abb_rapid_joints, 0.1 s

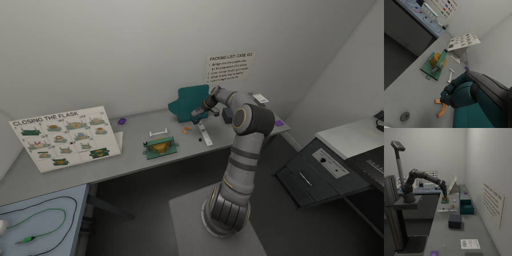R joints 43 36 31 84 21 65 -99, 512 -59 157, 0 0 -100, 30 95 0, 0, tips 13 35 104, 18 45 105, 3 42 105. Torso joints 584. Base. Camera 15 133 705, 63 -21 -74, -32 -95 0
MoveAbsJ [43.0,36.4,30.9,84.3,21.4,64.8,-99.1], vmax, fine, tool0;
g_MoveTo 0.0;
Set_thumb [12.7,35.4,104.4];
Set_index [17.6,45.0,105.4];
Set_middle [3.3,42.3,105.4];
Set_torso [584.3];
Set_base [0.0,0.0,0.0];

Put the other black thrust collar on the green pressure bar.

MoveAbsJ [46.1,30.7,30.1,93.9,26.6,54.7,-94.5], vmax, fine, tool0;
g_MoveTo 23.3;
Set_thumb [12.7,19.1,104.4];
Set_index [17.6,58.8,105.5];
Set_middle [3.3,56.9,105.5];
